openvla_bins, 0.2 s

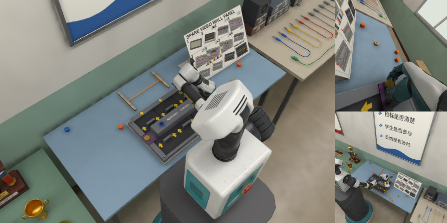R 208 -95 1659, 0 57 82, 100 1 -1, 18, tips 13 30 124, 24 63 125, 6 63 125, -10 40 60, -21 40 54. Base. Camera 1367, -1 -57 -82

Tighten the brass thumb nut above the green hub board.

127 127 128 128 136 136 8 128 128 128 128 128 128 128 128 128 128 128 127 128 128 127 128 128 128
